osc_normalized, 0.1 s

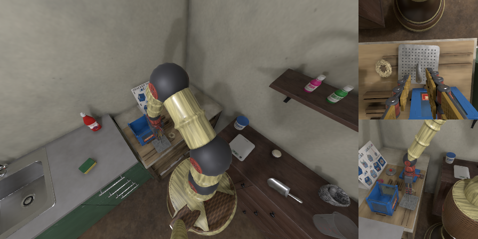R 469 -42 184, 0 1 -100, 3 100 1, 30. Base. Camera 31 142 1030, 44 -39 -81, -67 -75 0

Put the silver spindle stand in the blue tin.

[0.002, -0.001, -0.057, 0.000, 0.000, 0.000, 0.55, 0.000, 0.000, 0.000]
